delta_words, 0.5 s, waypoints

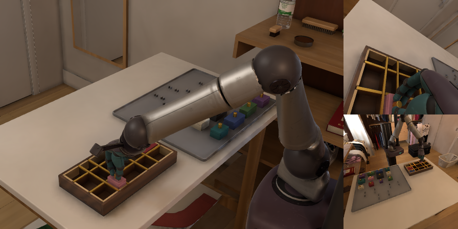R -104 801 960, 2 100 2, -50 0 87, 7, tips 15 36 124, 23 58 125, 6 59 125, -10 41 59, -22 41 53. Base. Camera 880, 3 53 85, 100 -6 0

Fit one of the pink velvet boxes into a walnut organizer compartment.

R left 1 down 17 near 2 close 7t500504499i500498499m500498500r500501500l500500501 B500500500
